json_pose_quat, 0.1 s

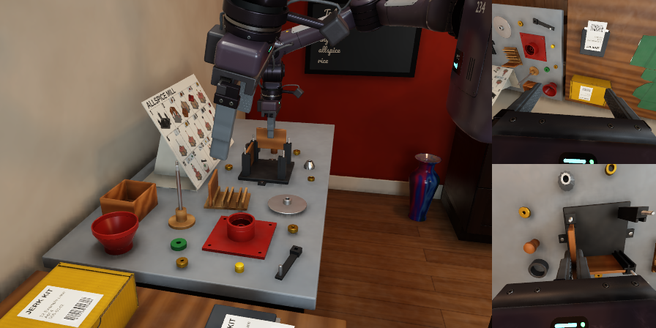R 545 -480 113, 0 0 -100, 2 100 0, 7. L 479 295 397, 24 -20 -95, 3 98 -19, 110. Base. Camera 359 769 553, 20 -90 -40, -98 -21 -1
{"right": {"position": [0.545, -0.480, 0.113], "rotation": [0.002, 0.010, 1.000, -0.001], "gripper": 0.007}, "left": {"position": [0.479, 0.295, 0.397], "rotation": [0.120, 0.003, 0.988, -0.099], "gripper": 0.110}, "base": [0.000, 0.000, 0.000]}

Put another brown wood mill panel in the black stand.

{"right": {"position": [0.546, -0.479, 0.086], "rotation": [0.002, 0.008, 1.000, 0.001], "gripper": 0.000}}
